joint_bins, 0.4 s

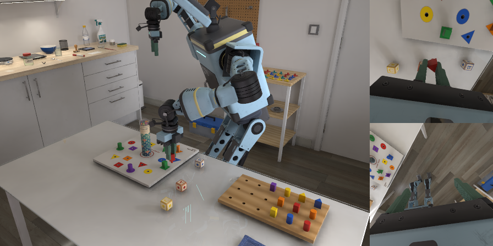R joints 1 136 44 122 -47 79 -127, 361 -237 425, 0 0 -100, 0 -100 0, 110. L joints 117 77 -116 107 86 -70 -24, 415 443 124, -1 -1 -100, -82 -57 1, 20. Torso joints 447. Base. Camera 615 1527 778, -21 -88 -42, -97 24 -1

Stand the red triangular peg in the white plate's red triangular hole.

129 128 128 128 128 129 128 255 124 72 132 98 142 131 102 0 127 128 128 128
